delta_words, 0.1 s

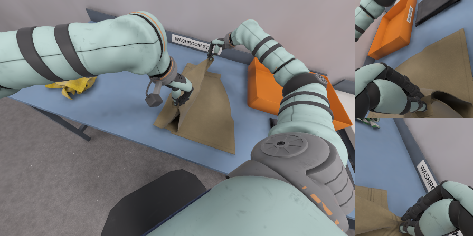R 212 363 605, -13 99 3, -46 -9 88, 0, tips 14 31 105, 18 41 105, 4 39 105. L 30 293 229, -8 100 2, -92 -7 -39, 0, tips 14 -36 105, 18 -48 106, 4 -46 106. Base. Head -29 49. Camera 1275, 9 86 51, 99 -10 0

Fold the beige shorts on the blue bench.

R left 8 away 2 tipaway 0t505540475i497477486m501487491 L right 0t505460474i498526485m500514492 B495496500
